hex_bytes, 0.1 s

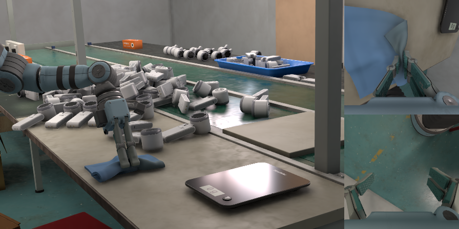R -345 315 507, 0 100 0, 29 0 96, 120. L -128 383 1174, 25 84 -48, 39 -54 -75, 8. Camera 1163, -1 23 97, 100 6 0

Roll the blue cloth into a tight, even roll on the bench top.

80080080080080080000080A7DA7DE7EF804805DED
